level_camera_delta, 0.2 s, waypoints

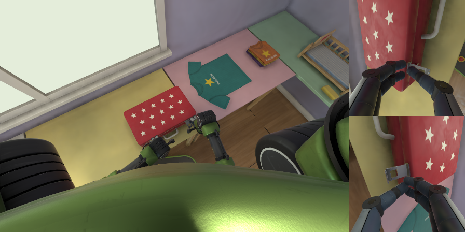R 114 870 299, -28 81 51, -39 -58 71, 0, tips 0 -6 144, 12 3 146, -12 3 146. L -108 867 176, -32 77 55, 39 63 -67, 2, tips 0 10 145, 12 -10 147, -12 -10 147. Base. Head -6 69. Camera 1001, 0 93 36, 100 0 0

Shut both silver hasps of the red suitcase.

R493499497501498500500t500501500i500499500m500499499 L488500493499500499498t500496500i500505500m500505500 B500500500 E501500
